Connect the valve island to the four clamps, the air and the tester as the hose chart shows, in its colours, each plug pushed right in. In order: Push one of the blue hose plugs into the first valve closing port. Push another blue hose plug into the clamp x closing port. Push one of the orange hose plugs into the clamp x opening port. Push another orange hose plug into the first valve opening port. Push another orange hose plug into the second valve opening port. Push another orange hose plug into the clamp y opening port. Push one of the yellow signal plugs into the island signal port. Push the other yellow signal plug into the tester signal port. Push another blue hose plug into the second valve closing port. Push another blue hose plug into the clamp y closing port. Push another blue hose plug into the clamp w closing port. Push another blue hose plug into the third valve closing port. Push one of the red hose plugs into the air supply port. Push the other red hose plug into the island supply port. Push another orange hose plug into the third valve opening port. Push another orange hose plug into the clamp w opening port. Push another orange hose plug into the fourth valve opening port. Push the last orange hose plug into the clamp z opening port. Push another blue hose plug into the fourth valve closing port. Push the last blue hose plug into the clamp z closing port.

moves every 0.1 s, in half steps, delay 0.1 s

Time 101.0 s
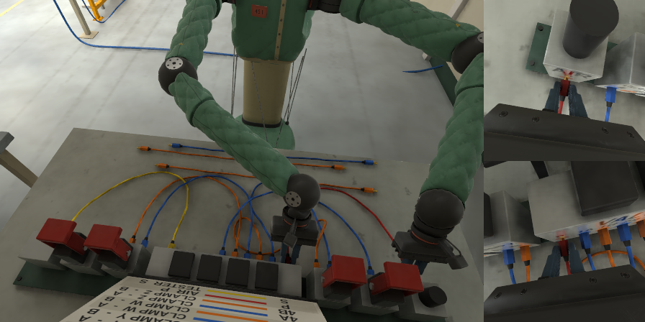C554 R533680299494587451401500513017e453620423 L610681289494587451401500513017e671601426

R497498486 L497496488
R497498486 L497496486
hold
hold
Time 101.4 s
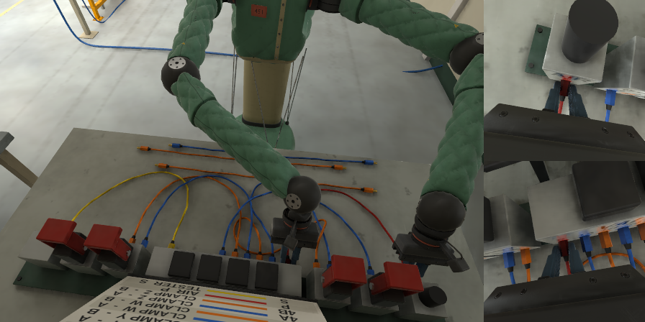C554 R533680298493587451401500513017e455620423 L610681288494587451401500513017e669602425

R497498497 L497496497
R498498500 L498496500
R498498502 L498496502
R497496505 L499496504
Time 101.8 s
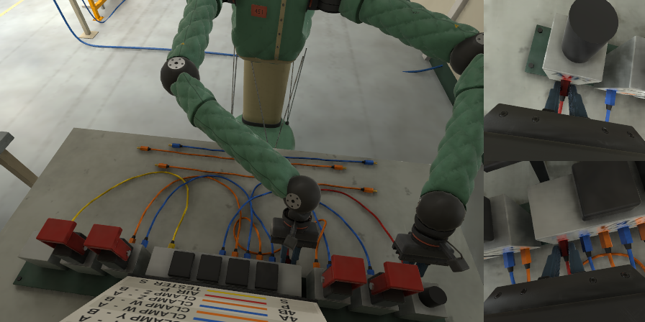C554 R533680298493587451401500513017e455620423 L610681288494587450401500513017e670601425

R497496505
L497496505
hold
hold
R499496504500500500515 L499496504500500500515
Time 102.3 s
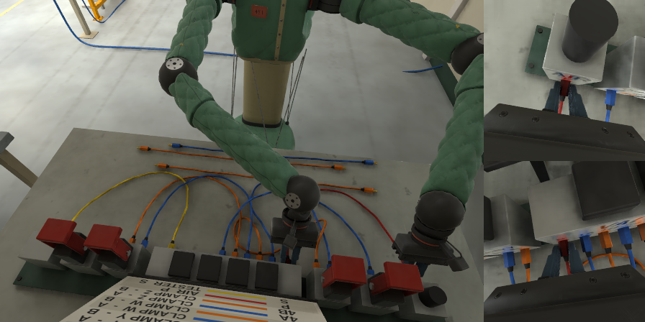C554 R533680298494587450401500513017e454620423 L610681288494586450401500513017e670601426

R499496504500500500507 L499496504502500500507
hold
L497494505500500500500
R499496504 L499494504
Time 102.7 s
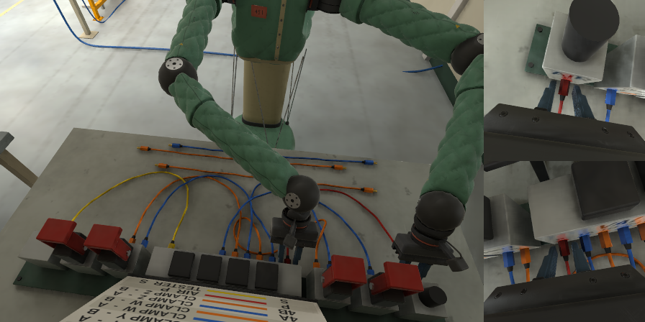C554 R533680298494587450401500513024e454620423 L610681288494587451401500513032e670601426

hold
hold
hold
R499492504 L499492504
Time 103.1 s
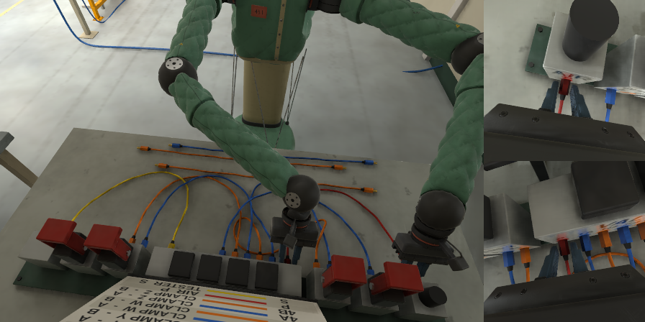C554 R533680299494587450401500513024e454620423 L610681288494587451401500513024e670601426

R498484509 L498484509
R494474518500504500500 L499472515500498500500
R482464528500508500500 L500464527500492500500
R466460540500514500500 L500462539500484500500
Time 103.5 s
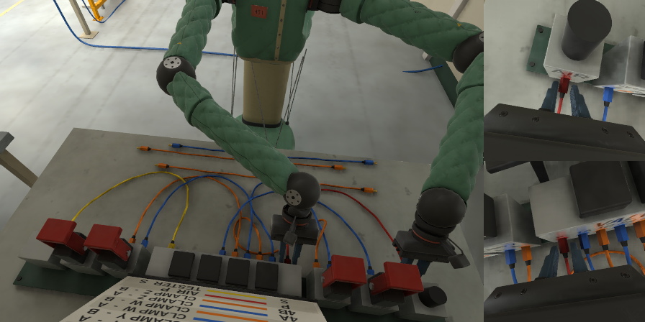C554 R533678300493587450401500514024e452619423 L610678289494587450401500512024e672600427

R446468552500524500500 L498466547500478500500
R431478562500530500500 L499474551500472500500e503484503
R424484565502534500500 L499482553500468500500
R422488566502536500500 L495486554500466500500
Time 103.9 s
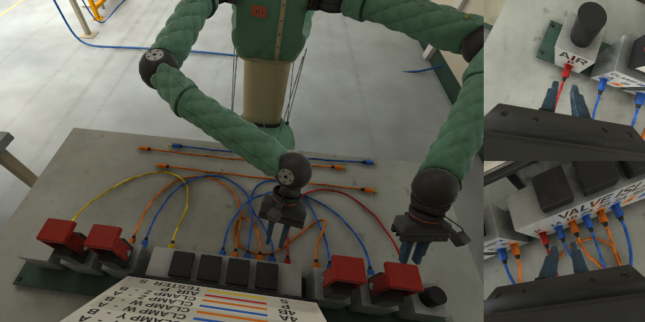C554 R522671311485586452405500530024e438615425 L610672299502586450400500496024e677595431

R420490566500536500500e450514517 L498490556500466500500
R418490567500536500500 L498490556502466500500
R418492567502536500500 L498490556502466500500
R418494567502536500503 L496492556500466498503
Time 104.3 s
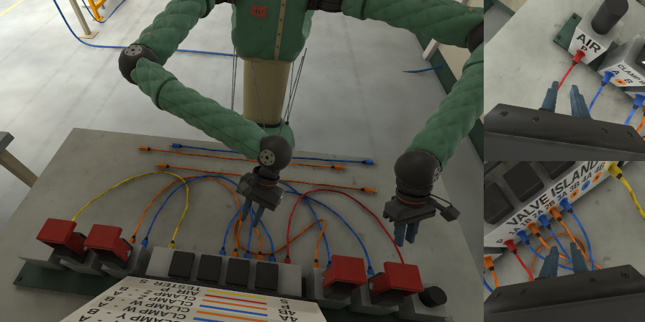C554 R505669325473586457416501554024e422615431 L610670311514586452405499470024e680592434

R418498569502536500500 L498494556500466498500
R420498566502536502500 L498496556502466500500
R418498567502538502500 L498498556502466500500
R418498569500536500500 L498498556500466500500
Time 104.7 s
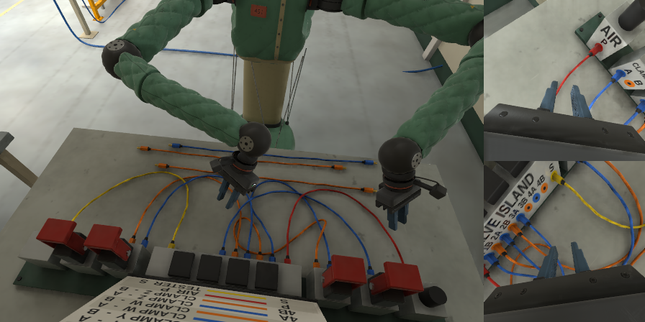C554 R488669339463586466433500574027e409615437 L609669323527586457416500447027e681591435

R420500566500536500500 L498498556500466500500e485500487
R419500569502538500503e453504530 L498498558502464500503
R419500569502536500500e451470531 L498498556502464500500
R416502567502536500500e453450530 L498502556500466500500
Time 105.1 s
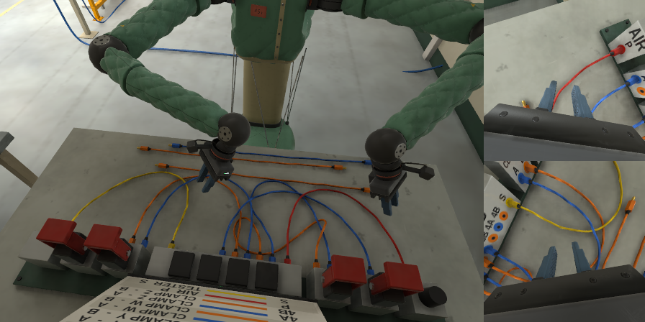C554 R473669352456586476453501588030e396615445 L609669333536586465430500429030e681590436

R418502567500538500500e456446532 L498502556500466500500
R420506568500538500500e460464531 L498506556500466500500
R420508566502536500500e460466535 L497508554500466500500e487512488
R418512567502536500500e457478540 L498510556502466500500
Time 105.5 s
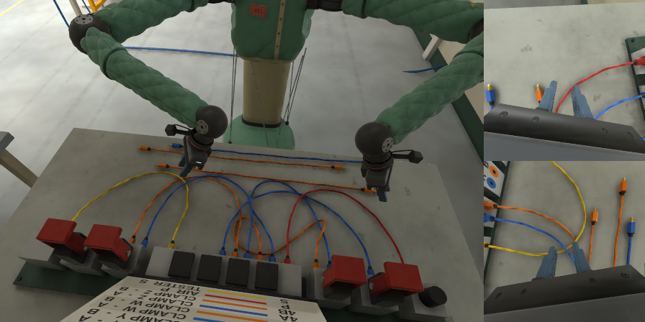C554 R453670368451586490482501598030e384604454 L609670347544587476454499411030e682590436

R423508561502534500500e463484537 L497506552502468500500
R432512555502530500500e468480533 L496510548500472500500
R450514543500524500500e482486520 L497514535500478500500
R467516529500516500500e490510510 L501516522500486500500
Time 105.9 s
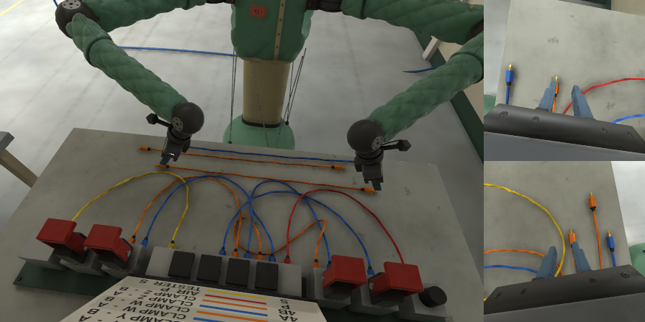C554 R437673382450587503507500600030e373598465 L608673358548587488477499403030e682592436

R484514514e498518500 L501514512500492500500
R493512506502502500500e508512490 L499512506
Le490514490
hold
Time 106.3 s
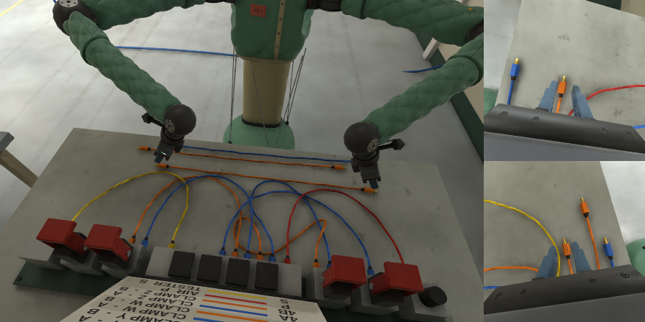C554 R432677385450587507514500599030e371598467 L609677361549587492484500401030e682593435

R499498504
hold
hold
hold
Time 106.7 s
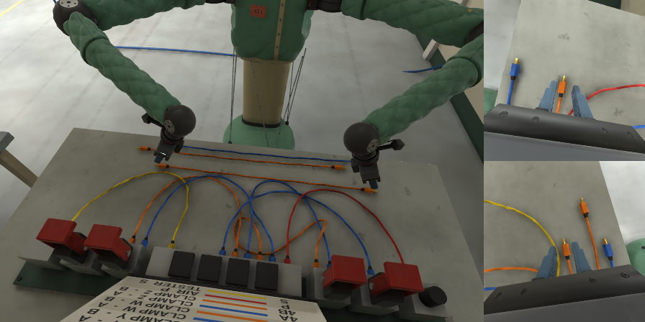C554 R432677386450587508515500599030e371599468 L609677361549587492484500401030e682594435

hold
hold
R500498502 L500498502
R502498500
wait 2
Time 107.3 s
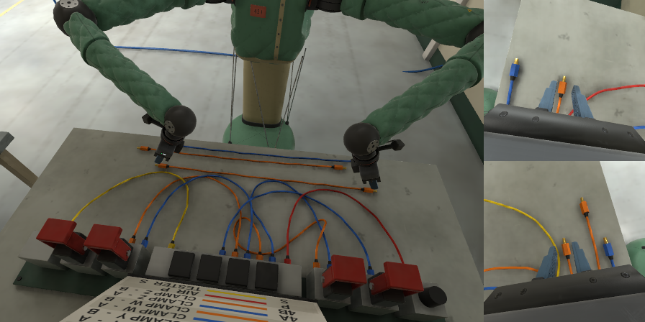C554 R432677385450587508515500599030e371599467 L609677361549587492484500401030e682594435

L500496502
hold
R499506504 L498506502
R501518504500498500500 L498518500
R501530504 L498528500500498500500
R501538504500498500500 L500536500
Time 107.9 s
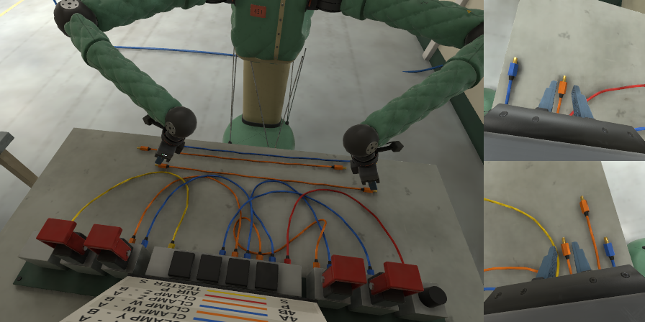C554 R433679385450587507514500599030e371600467 L609680361549587492484500401030e682595435

R501540504 L500538502
R500532502 L498532502
R500522502 L497520503500500500500
R498512502 L499510504
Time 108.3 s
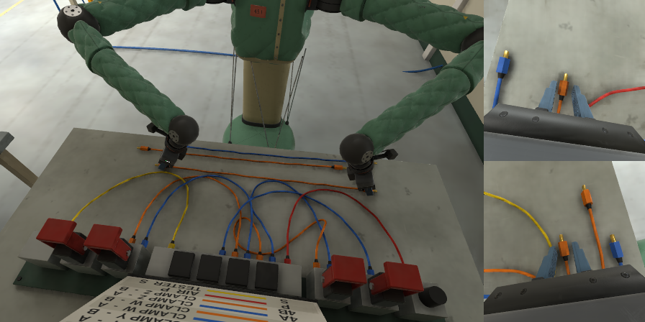C554 R433687386450586507513500599030e372604466 L609687360549587492485500401030e680599434

hold
hold
R498504502500500500470 L498498500500500500470
hold
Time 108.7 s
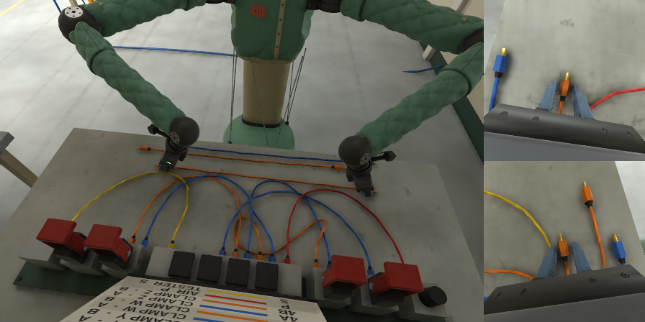C554 R433689386450586506513500599030e372605466 L609690361549587492485500401030e680600434

hold
hold
hold
hold
R501494504 L498484500
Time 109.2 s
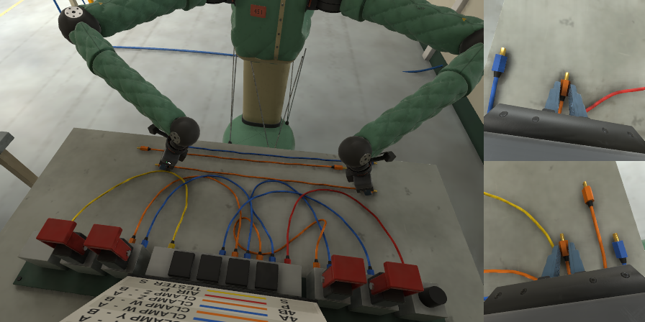C554 R433689385450586506513501599017e372605466 L609690361549587492485500401017e680600433

R500482500502498498500 L497472497500502500500
R503462485502492498500e512482487 L493458487500508500500e490496492
R508446470500484500500 L491448475500516500500e483478487
R514442452500476500500 L487444458500524500500
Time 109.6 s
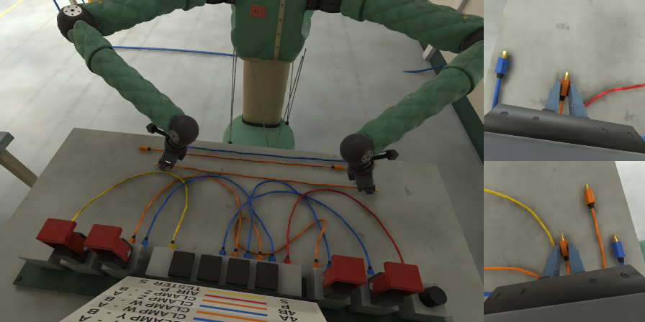C554 R433685384450587505510500599017e372602466 L608685359549587491482500402017e680598434

R517440437500470500500 L484438442500530500500
R518442429500466500500 L482442434500532500500
R519444428498464500500 L480444435498534500500
R520450430498464500500 L478448437498534498500
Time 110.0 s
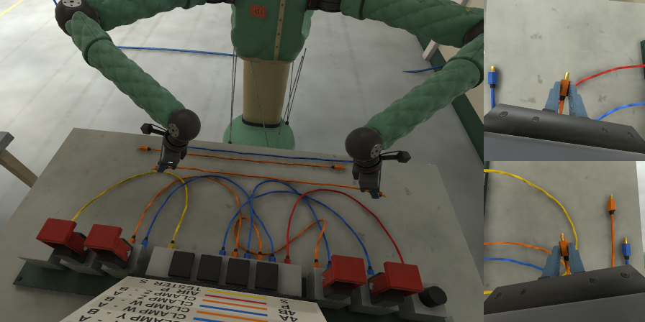C554 R437673370450587495488499599017e377595461 L605673347546587482462501408017e677592432

R522454432498464500500 L479454439498534498500
R527466433498464498500 L478466443498536500500
R532480438500464498500 L479478447500536500500e473494481
R537490441500464500500 L475490452500536500500
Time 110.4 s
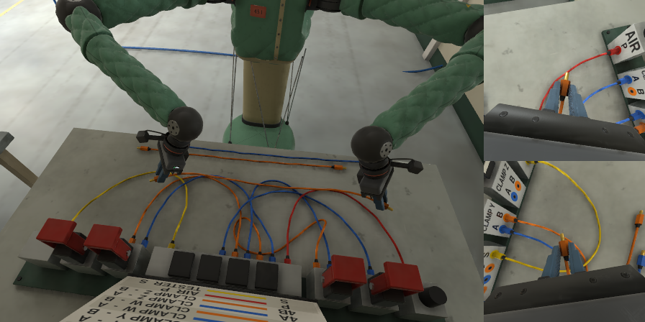C554 R441664356453586483465500594017e382591456 L601664334541587471442500419017e674588430

R537494443498464500500 L475494452498536500500
R539496445498464500500 L476496454498536500500
R537498445500464498500 L476494454500534500500
R537498445500464498500 L474496454500534500500
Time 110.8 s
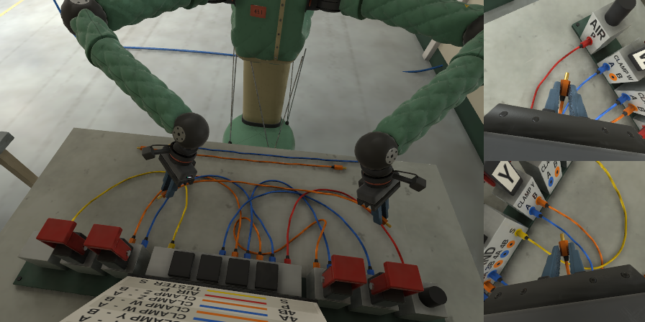C554 R449663343459586471441499581017e388590451 L596663323531587461422500438017e671588428

R536500447498466500500 L474498456498534500500
R542504448498464500500e544514466 L475502458498536500500
R545508452500464498500 L476508462500536500500
R550512457500464498500 L474514467500534500500
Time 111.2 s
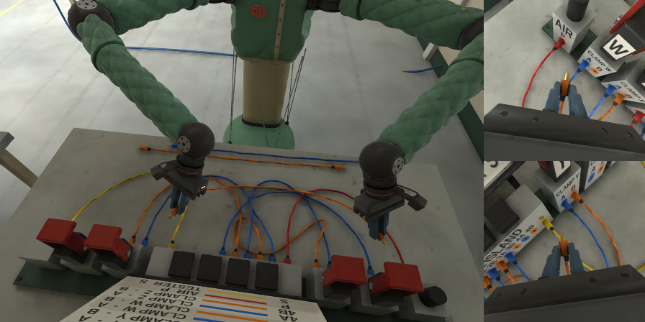C554 R459664328470587460419499559017e395591446 L590664311518587453407500464017e668589425

R553518460498464500500 L471518471498536500500
R555520462498464500500 L470520474498536502500
R556522464500466498500 L472522473500534502500
R550522467500468498500 L475524477500532500500
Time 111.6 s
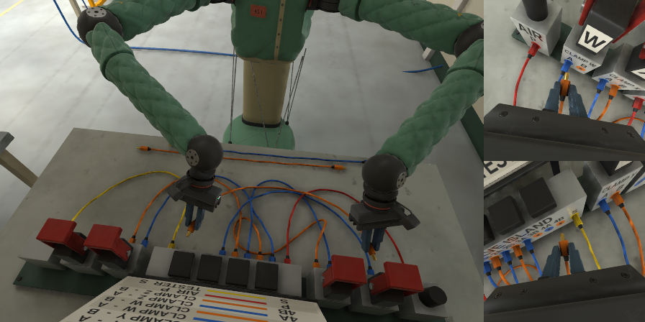C554 R471668318482586453406499535017e402595441 L584668304505587450400500490017e666593423

R541522471500472500500 L477526480500526500500
R529526482500480500500 L485526487498518500500e472524482
R517528492498488498500 L491526494498512500500
R506524499 L494524499
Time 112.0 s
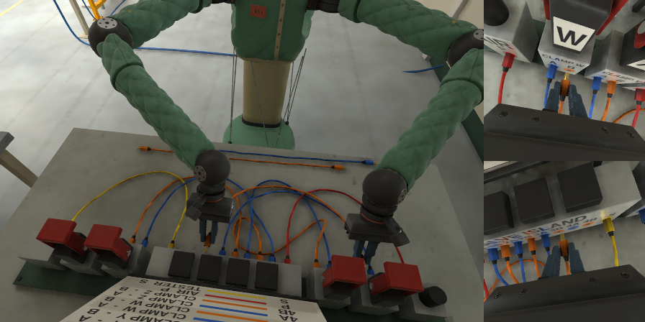C554 R481674311492587451401499515017e408600437 L580675298495587450401500510017e663596421

R500520502 L497520503
R498514502 L498512502
R498506502 L498506502
R500500502 L498500502
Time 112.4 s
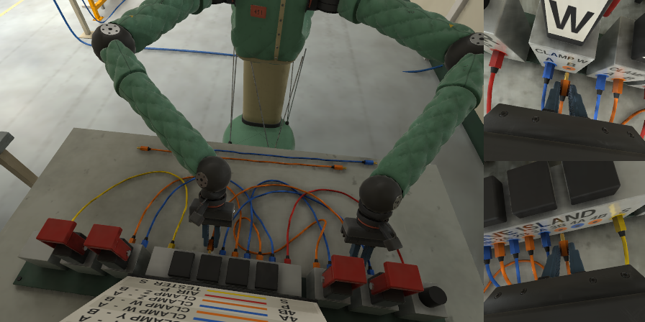C554 R482679311494586450401500513017e408603437 L579680298493586450401500513017e662599421

hold
hold
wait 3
R497496505
hold
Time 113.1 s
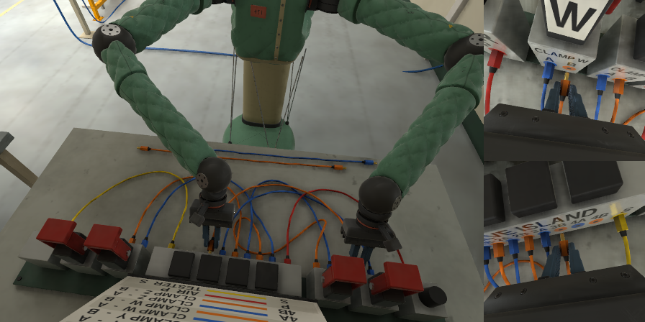C554 R482680311494586450401500513017e409603437 L579681298493586450401500513017e662599421

hold
hold
R498496498 L498496500
R499496494 L497496497
R498496492 L494496493
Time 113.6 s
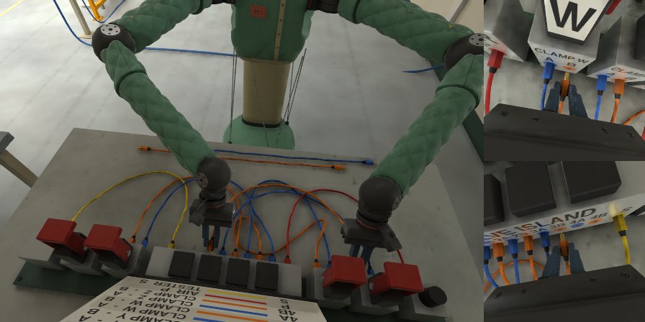C554 R481679311494586450401500513017e408603437 L579681298493586450401500513017e662599420

R496498493 L496496493
R496496493 L497496495
R497496495 L499496494
R497496495 L499494494
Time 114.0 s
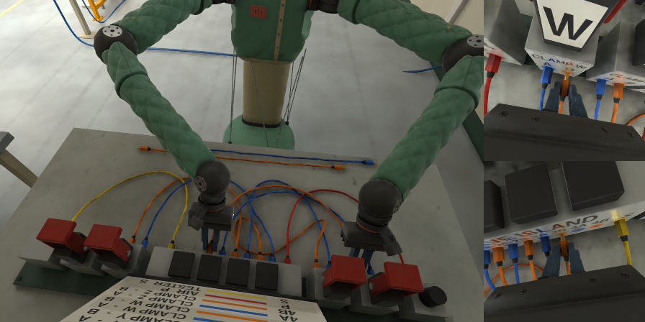C554 R481680309494586450401500513017e410604436 L578681296493586450401500513017e660600419

R496496493 L498496492
R496496491 L498496490
R496496489 L498496490
R496496491 L498496490
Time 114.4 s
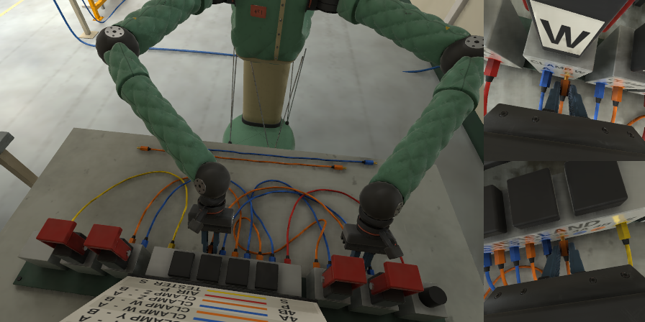C554 R481680307494587451401500513017e411604435 L578681294493587450401500513017e658600419

R496496491 L498496490
R495496487498500500500 L497496488
R495496485 L497498486
R495496487 L497498486
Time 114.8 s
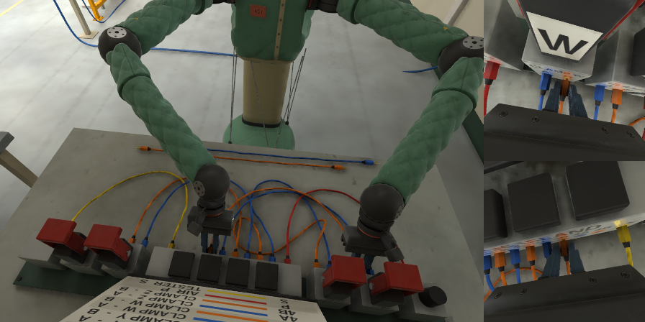C554 R481679305494587452401500513017e413605435 L578681293493587451401500513017e657600418

hold
R496496493 L499496494
R497496497 L500496498
R496496501 L498496500
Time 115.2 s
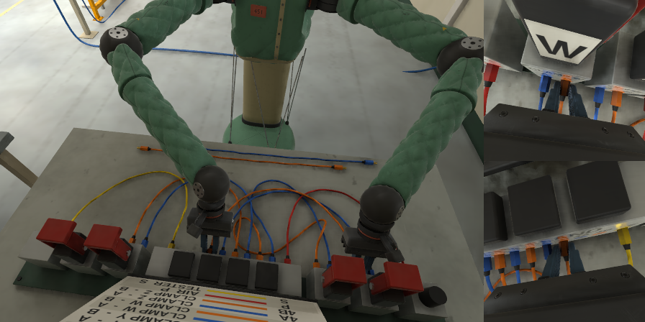C554 R481679305494587452401500513017e414605434 L578681292493587451401500513017e656601417

R497496503 L499496504
R497496505
L499496504
hold
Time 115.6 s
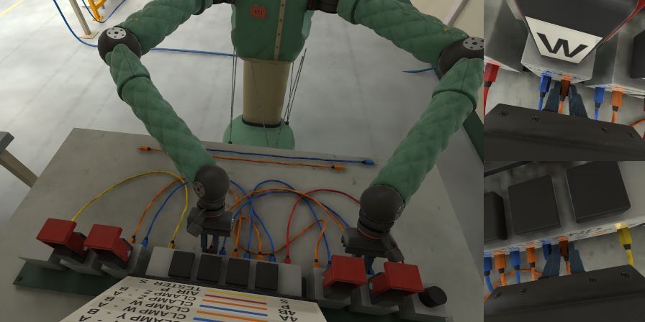C554 R481680305494587450401500513017e412604435 L578681292493586450401500513017e657600418

hold
R497496503500500500515 L499496504500500500514
R497496505500500500507 L499496504502500500507
hold
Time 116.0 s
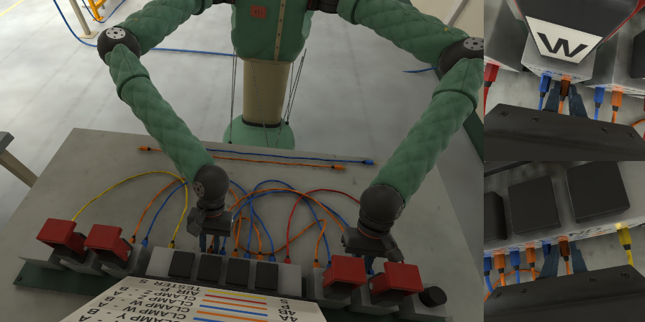C554 R481680305494587450401500512032e412604435 L578681292493586450401500513017e657600418

hold
hold
hold
R498494502 L499494504
R499486506 L500486508
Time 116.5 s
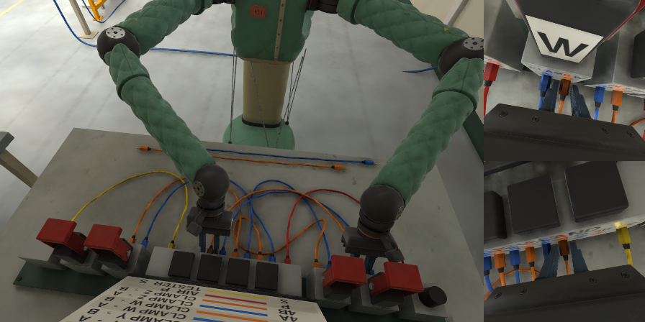C554 R481679305494587450401500512024e412604435 L578681292493587451401500513024e657600418

R495476515500502500500 L501474514498498498500
R488466531500508500500 L502464528498492498500
R479462545500514500500 L501460545500486500500
R466468560500522500500 L504464556500478500500
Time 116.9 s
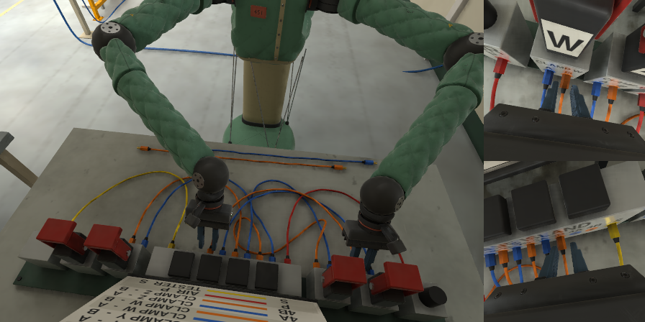C554 R480675308492587450401500515024e409601437 L578677295495586450401500510024e660598420

R454476571500530500500 L506474564500470500500e508482507
R448486572500532500500 L504484567502468500500
R444492573502534500500e468492521 L506486568502466500500
R444492575502536500500e470492521 L508490568500464500500
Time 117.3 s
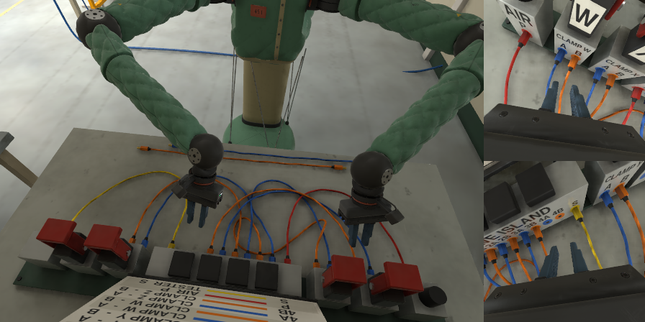C554 R469670325481586453407500538024e398596443 L580671310507586450401500486024e665592423

R447492577500536500500e468496523 L507490570500464500500
R445494577500536500500 L507492572502464500500
R443496578502536500503 L507492570502464500503
R443496578502536500500 L505494571500464500500
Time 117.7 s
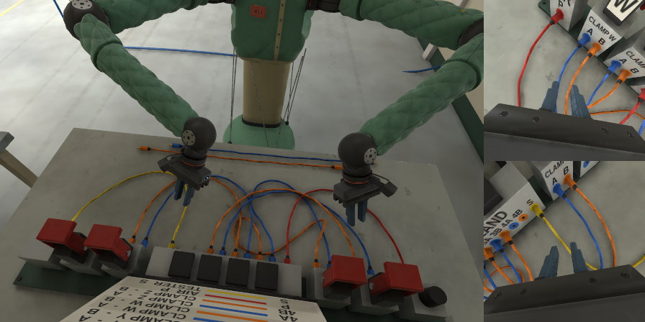C554 R459669339471586459419500559024e388593451 L582670324518586453407500463024e669590426

R443498578502536500500 L505496571500464500500
R443500578502536500500 L507498570502464500500
R443500578500536502500 L507498572502464500500
R443500578500536502500 L505498573502464500500e491498494
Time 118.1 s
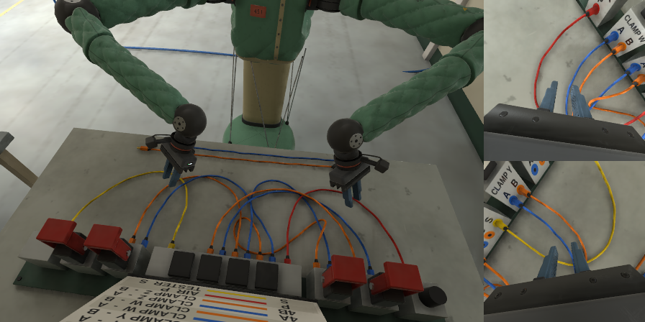C554 R447669356461587468437501578027e379592459 L584669339530587460420499440027e671590427

R445500577502536500503 L507498572500464500503e491498494
R443500578502536500500 L507498570500464500500e492508493
R443502580502536500500 L507502570502462500500
R443506580500536500500 L507506572502464500500
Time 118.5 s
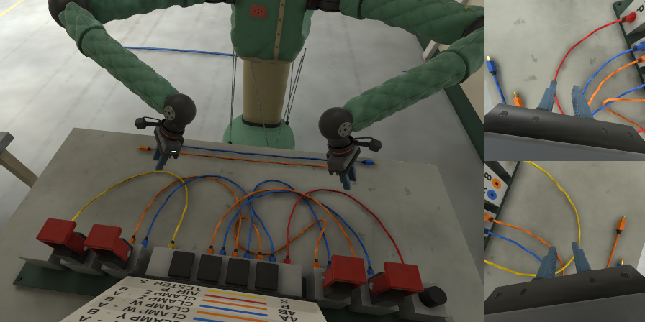C554 R433669374453587481464500593030e370593469 L585669356540587470442499418030e673589429

R446508575500536500500 L507506570502466500500
R447510577502536500500 L507508570502464500500
R448510574502534500500e475510536 L508508568500464500500
R448510572502534502500 L508510566500466500500e500514498
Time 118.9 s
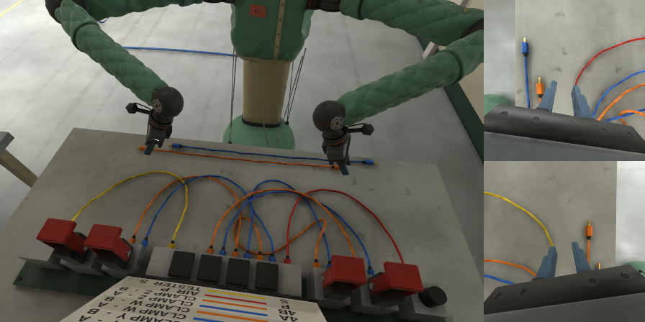C554 R423671389451587493486501599030e361595480 L587671369546587481463500407030e674592429

R455510565500530500500 L507512560502470500500e495512495
R464514551500524500500 L506516546502476500500
R477518536502516500500 L505518532500484500500
R491514516 L503514516500492500500
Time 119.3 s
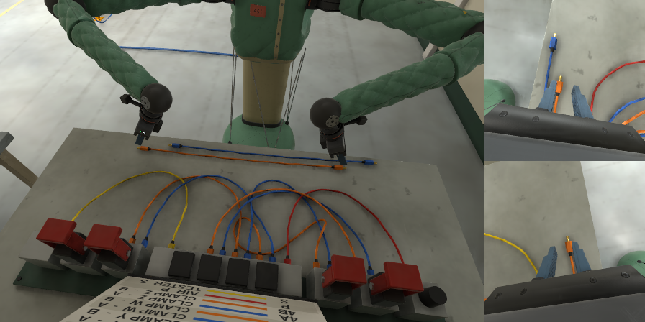C554 R412675404450587505510500599030e355597490 L588675383549587493486500401030e676594430

R497510505 L501512506
R500504502
hold
hold
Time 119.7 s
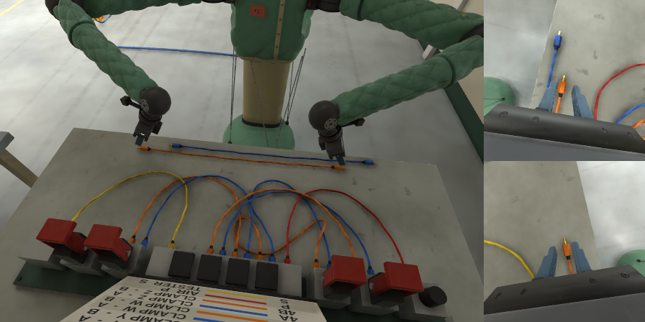C554 R412677405451587506512500599030e354598491 L588677384550587494489500401030e676596430

hold
L502498502
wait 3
R502498502
R504498501 L502498502
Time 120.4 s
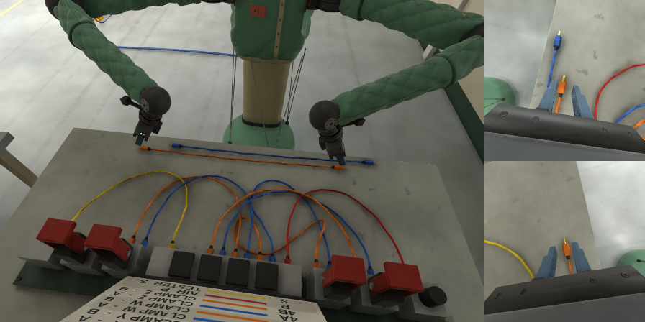C554 R412677405451587506512500599030e354598491 L589677384550587494488500401030e676596430

hold
hold
R502508502 L501510504
R504520501 L501522504
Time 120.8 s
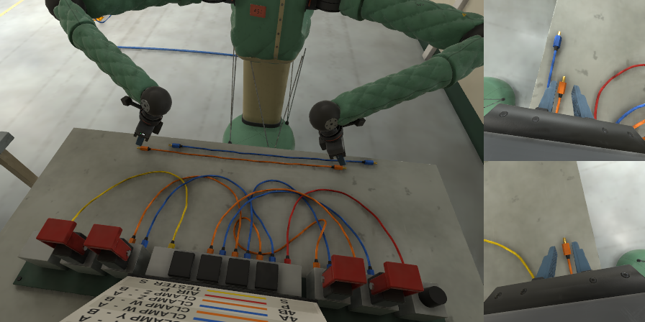C554 R412677405451587506512500599030e354598491 L589677384550587494488500401030e676596430

R504532501 L500534502
R504538501 L502540500
R502538500 L502538502
R500532502 L501530504
